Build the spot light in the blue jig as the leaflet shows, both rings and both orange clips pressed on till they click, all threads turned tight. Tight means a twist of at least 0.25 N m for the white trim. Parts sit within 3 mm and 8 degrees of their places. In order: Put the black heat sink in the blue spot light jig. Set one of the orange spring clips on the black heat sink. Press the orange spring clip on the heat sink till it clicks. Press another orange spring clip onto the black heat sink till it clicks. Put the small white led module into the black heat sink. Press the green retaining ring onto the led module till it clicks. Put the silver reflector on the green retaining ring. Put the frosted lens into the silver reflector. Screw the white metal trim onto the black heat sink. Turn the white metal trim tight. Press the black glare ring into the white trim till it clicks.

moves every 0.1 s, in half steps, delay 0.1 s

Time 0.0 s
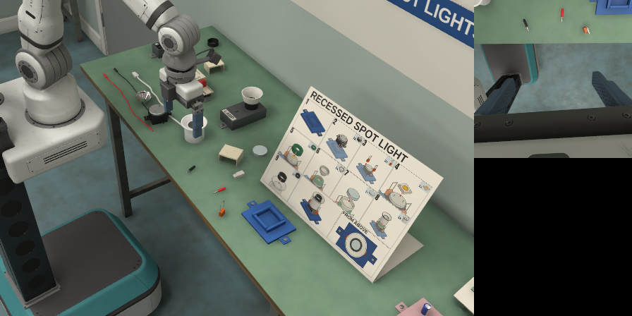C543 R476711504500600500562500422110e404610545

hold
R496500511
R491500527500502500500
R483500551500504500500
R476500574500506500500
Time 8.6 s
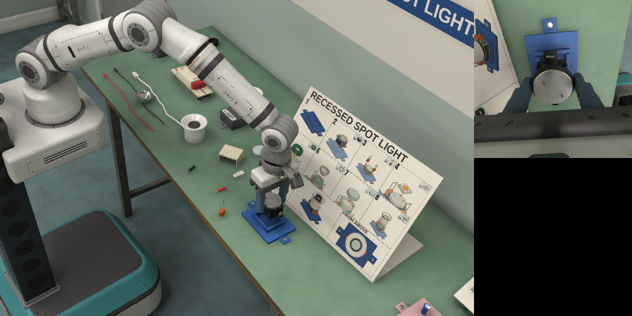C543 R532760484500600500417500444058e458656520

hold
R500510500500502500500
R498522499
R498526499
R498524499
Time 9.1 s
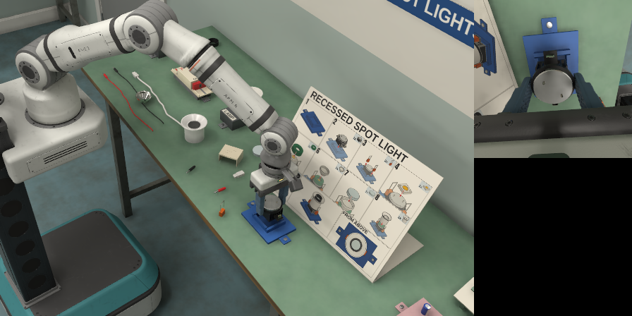C543 R531763484500600500417500445058e459657520

R500520500
R500518500
R500516500
R500516500
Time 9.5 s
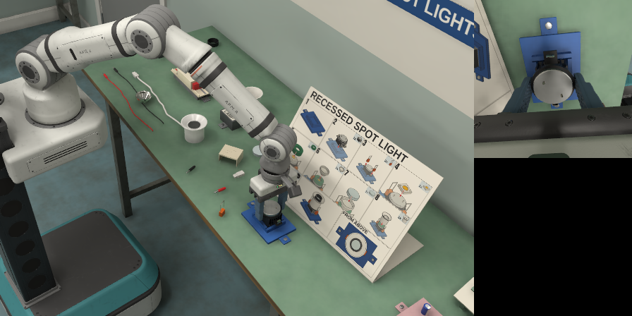C543 R531767484500600500417500445058e460659519

R500510500
hold
hold
R500502500500500500510
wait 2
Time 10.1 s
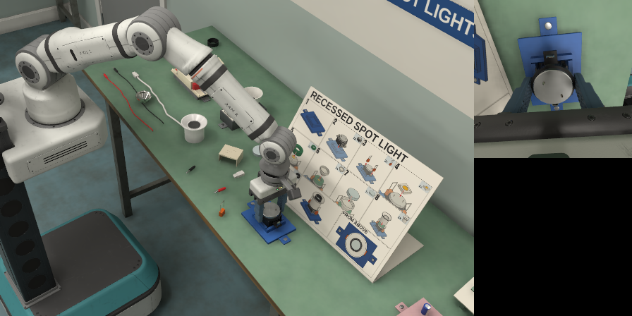C543 R531769484500600500417500445058e460660519

hold
hold
hold
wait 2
R500484500
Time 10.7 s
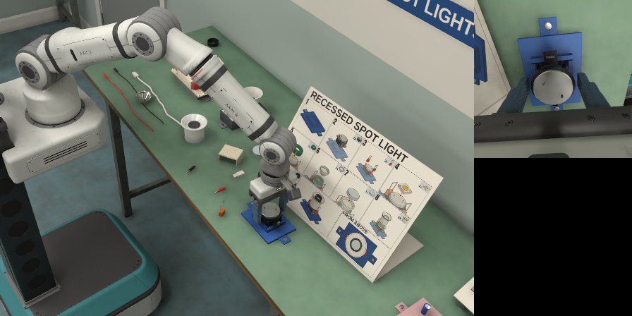C543 R531769484500600500417500445068e460661519

R497464501500500500465
R495438503500496500500
R486424504500488500500
R458422507500472500500
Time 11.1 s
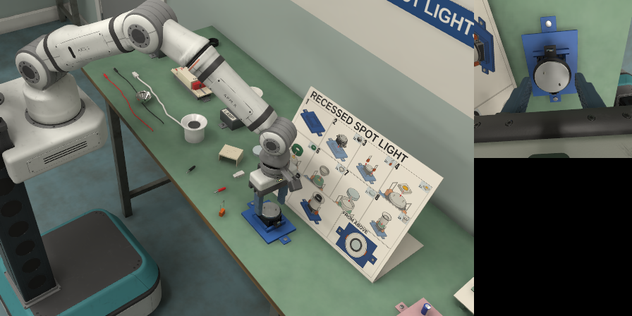C543 R531760484500600500418500443057e458656520

R424432513500458500500
R397458519500452500500
R390488521500452500500
R406518518501464503500
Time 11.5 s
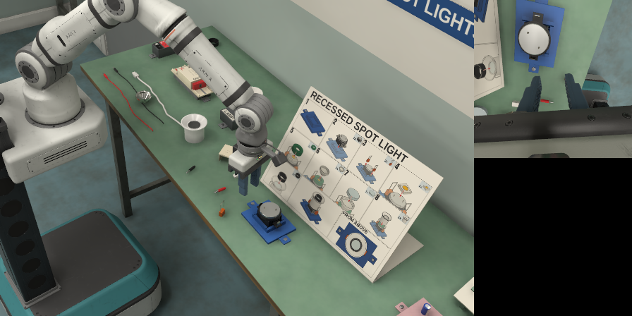C543 R514748487501600500438500421033e447640524

R432534514501478503500
R464540507499490502500
R484532503500496500500
R496518501
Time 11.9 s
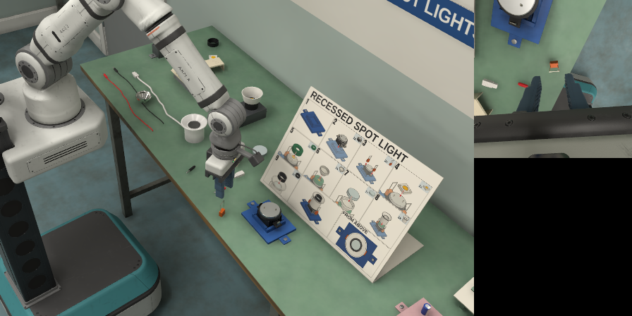C543 R502755489500600500450500413033e441634524

hold
hold
R502500501
hold
hold
